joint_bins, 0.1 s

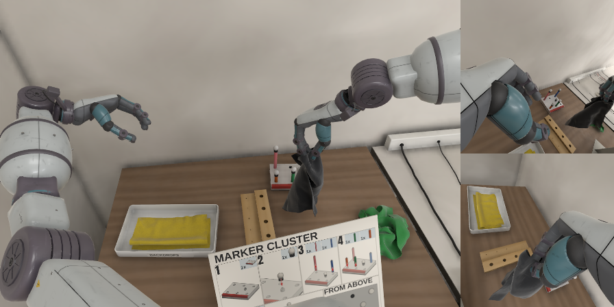R joints 122 49 -117 116 80 -42 40, 635 -94 319, -14 6 -99, 82 56 -8, 0, tips 22 51 150, 29 70 154, 6 69 153. L joints 78 39 -34 47 111 -94 -13, 807 354 389, -47 -67 -58, -82 57 1, 49, tips 22 -23 154, 30 -93 155, 5 -93 155. Torso joints 530. Base. Camera 28 240 931, 73 -14 -66, -24 -97 -6

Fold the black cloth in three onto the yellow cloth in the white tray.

132 129 131 129 133 125 129 0 128 128 128 128 128 128 128 128 128 128 128 128 128 128 128 128 106 128 128 128 128 128 128 128 128 128 128 128 128 128
